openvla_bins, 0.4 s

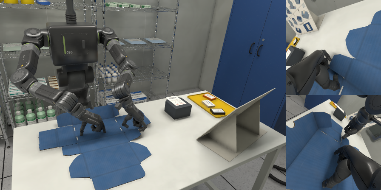R -243 187 1037, -4 89 45, 96 -9 27, 69, tips 17 -13 122, 16 98 126, 6 44 74, -10 40 66, -21 39 60. L -52 180 1070, -23 86 46, -96 -26 2, 33, tips 16 -16 107, 15 -84 109, 6 -44 74, -10 -40 66, -21 -39 60. Base. Camera 658, 6 -89 -45

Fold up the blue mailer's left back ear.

128 128 128 128 128 128 143 128 128 128 128 128 128 128 128 128 128 128 128 128 128 128 112 111 112 127 134 131 69 128 128 128 128 131 127 128 128 128 128 128 128 128 128 128 128 128 128
